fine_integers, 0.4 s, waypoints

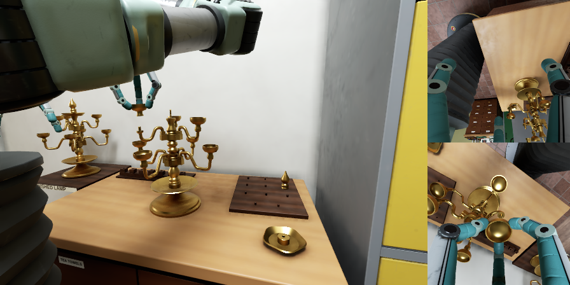R 407 -214 1208, 1 -3 -100, 26 96 -3, 37, tips 0 -27 146, 23 13 146, -23 13 146. L 430 74 1153, -14 -28 -95, 99 4 -15, 142, tips 0 82 147, 71 -41 147, -71 -41 147. Base. Camera -133 -395 1198, 98 -2 -18, -3 -100 -2
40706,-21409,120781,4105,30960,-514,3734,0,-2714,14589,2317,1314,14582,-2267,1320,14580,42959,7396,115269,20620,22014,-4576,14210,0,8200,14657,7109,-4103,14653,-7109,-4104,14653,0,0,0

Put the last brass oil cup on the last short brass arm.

40643,-20962,120151,4130,30966,-458,2231,0,-1608,14190,894,423,13970,-871,522,13980,42926,7318,115291,20622,22020,-4574,14210,0,8202,14656,7110,-4104,14652,-7110,-4105,14652,-4,-7,-5
